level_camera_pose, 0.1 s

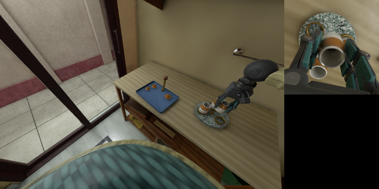R 464 438 329, -1 100 0, -81 -1 59, 45. Camera 602, 0 72 69, 100 0 0
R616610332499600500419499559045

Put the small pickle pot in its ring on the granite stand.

R625616329500600500419500559035
